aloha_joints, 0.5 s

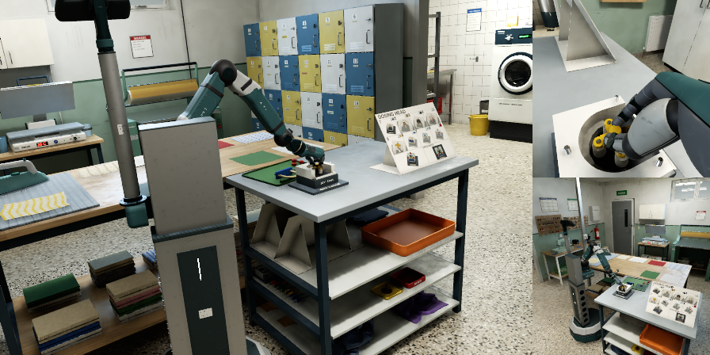R joints 81 32 115 -18 52, 195 -601 102, 53 -31 -79, -50 -87 1, 4, tips 16 33 124, 16 59 125, 7 45 62. Torso joints 641. Base. Camera -1511 136 624, 92 -27 -29, -31 -95 -8
[1.409, 0.562, 2.000, -0.319, 0.907, 0.04, 0.016, 0.033, 0.124, 0.016, 0.059, 0.125, 0.007, 0.045, 0.062, 0.641, 0.000, 0.000, 0.000]

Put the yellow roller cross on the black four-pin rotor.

[1.409, 0.562, 1.999, -0.319, 0.907, 0.09, 0.016, 0.030, 0.124, 0.016, 0.062, 0.126, 0.007, 0.045, 0.062, 0.641, 0.000, 0.000, 0.000]
